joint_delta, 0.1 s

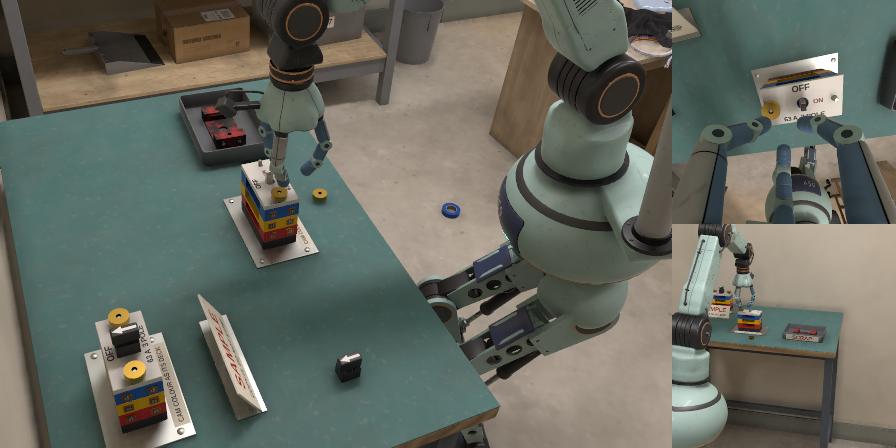R joints -20 21 86 -2 64 130, 477 182 138, -2 2 -100, -33 -94 -1, 34, tips 0 -25 147, 22 13 147, -22 12 146. Torso joints 215. Camera 505 1014 796, -9 -73 -68, -100 5 9

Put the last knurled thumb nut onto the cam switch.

R514476539498485243500t500500500i499500500m500500500
